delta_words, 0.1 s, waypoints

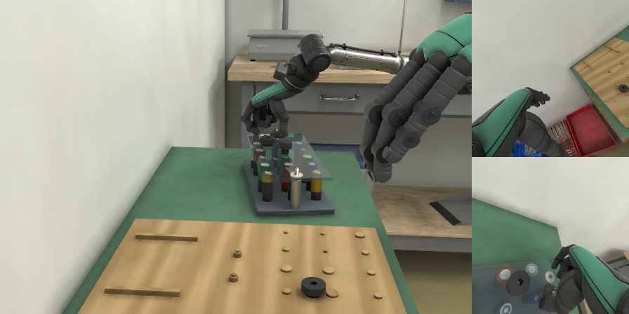R 67 339 1175, 0 100 1, -81 -1 59, 18, tips 17 23 106, 17 70 107, 6 43 75, -10 40 66, -22 39 60. L 168 133 405, 0 100 -1, 100 0 -2, 96, tips 15 12 123, 21 -106 124, 4 -106 125, -13 -107 122, -28 -104 102. Base. Camera 1227, 0 31 95, 100 -1 0

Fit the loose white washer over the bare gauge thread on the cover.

R down 2 tipaway 0 close 5t500505500i500499500m500500499r500500500l501500500 L away 1 tipaway 0 B501500500
